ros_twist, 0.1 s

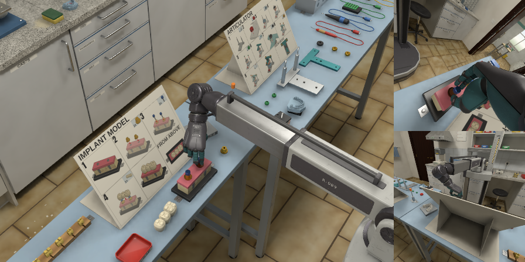R 708 -30 977, 0 0 -100, -41 91 -1, 23, tips 15 28 122, 24 67 123, 6 67 123, -8 30 74, -17 31 66. Base. Camera 118 890 2227, 38 -59 -71, -84 -54 -1

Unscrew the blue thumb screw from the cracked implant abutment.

twist: {linear: {x: 0.000, y: 0.000, z: 0.000}, angular: {x: 0.00, y: -0.02, z: -2.08}}
gripper: {position: 0.023}
thumb: {thumb_x: 0.000, thumb_y: 0.000, thumb_z: 0.000}
index: {index_x: 0.000, index_y: 0.000, index_z: 0.000}
middle: {middle_x: 0.000, middle_y: 0.000, middle_z: 0.000}
ring: {ring_x: 0.000, ring_y: 0.000, ring_z: 0.000}
little: {little_x: 0.000, little_y: 0.000, little_z: 0.000}
cmd_vel: {linear: {x: 0.000, y: 0.000}, angular: {z: 0.00}}
